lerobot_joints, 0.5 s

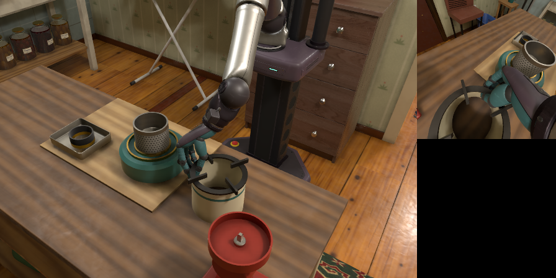R joints -17 55 6 69 133 -44 -54, 709 166 100, 29 30 -91, 40 -90 -17, 0, tips 15 38 123, 21 52 125, 3 53 125, -13 49 122, -28 50 110. Torso joints 622. Camera 1244 607 771, -63 -46 -63, -60 80 2
{"j1.pos": -17.2, "j2.pos": 54.6, "j3.pos": 5.6, "j4.pos": 69.4, "j5.pos": 132.9, "j6.pos": -44.3, "j7.pos": -53.6, "grip.pos": 0, "thumb_x.pos": 15.3, "thumb_y.pos": 38.1, "thumb_z.pos": 123.2, "index_x.pos": 20.8, "index_y.pos": 51.9, "index_z.pos": 125.2, "middle_x.pos": 3.3, "middle_y.pos": 52.9, "middle_z.pos": 125.3, "ring_x.pos": -12.6, "ring_y.pos": 49.2, "ring_z.pos": 122.1, "little_x.pos": -28.0, "little_y.pos": 50.3, "little_z.pos": 109.5, "t1.pos": 621.6}

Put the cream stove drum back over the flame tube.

{"j1.pos": -15.5, "j2.pos": 50.2, "j3.pos": 8.2, "j4.pos": 69.0, "j5.pos": 134.7, "j6.pos": -48.3, "j7.pos": -57.6, "grip.pos": 0, "thumb_x.pos": 17.4, "thumb_y.pos": 53.6, "thumb_z.pos": 117.7, "index_x.pos": 20.0, "index_y.pos": 42.2, "index_z.pos": 121.3, "middle_x.pos": 4.0, "middle_y.pos": 46.6, "middle_z.pos": 122.8, "ring_x.pos": -11.5, "ring_y.pos": 44.9, "ring_z.pos": 120.4, "little_x.pos": -27.8, "little_y.pos": 50.9, "little_z.pos": 109.5, "t1.pos": 621.8}
